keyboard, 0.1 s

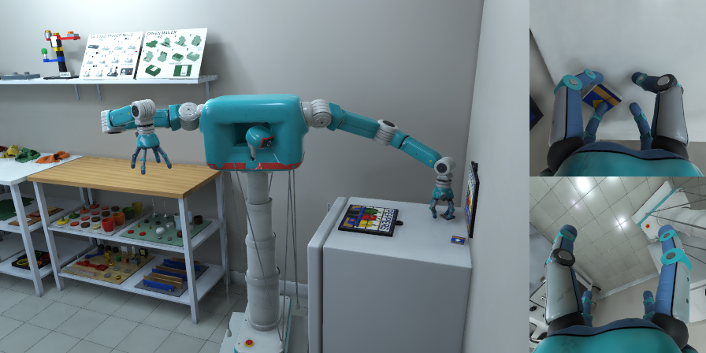R -451 434 1507, 0 100 0, 99 0 -14, 126, tips 0 -73 123, 72 0 123, 0 72 123, -72 0 123. L 723 736 1627, 1 100 -1, -92 0 -40, 52, tips 0 34 123, 34 0 123, 0 -31 121, -35 0 123. Base. Camera 756, -1 31 95, 100 4 0

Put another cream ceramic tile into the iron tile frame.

L> r4 w1 z6 middle 0 -1 0
